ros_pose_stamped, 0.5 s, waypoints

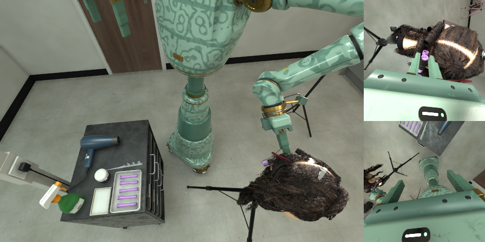R 410 29 1543, 0 0 -100, 0 -100 0, 110. L 234 537 1224, 28 67 -69, 72 32 61, 22. Camera 623 451 1744, -41 -39 -83, -64 76 -4
right_pose: {position: {x: 0.4102, y: 0.0286, z: 1.5426}, orientation: {x: 1.000, y: 0.001, z: 0.000, w: 0.000}}
right_gripper: {position: 0.1100}
left_pose: {position: {x: 0.2340, y: 0.5374, z: 1.2244}, orientation: {x: -0.427, y: -0.813, z: -0.394, w: 0.032}}
left_gripper: {position: 0.0218}

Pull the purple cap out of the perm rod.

right_pose: {position: {x: 0.4102, y: 0.0284, z: 1.5427}, orientation: {x: 1.000, y: 0.001, z: 0.000, w: 0.000}}
left_pose: {position: {x: 0.2353, y: 0.5347, z: 1.2236}, orientation: {x: -0.442, y: -0.804, z: -0.392, w: 0.066}}
left_gripper: {position: 0.0095}
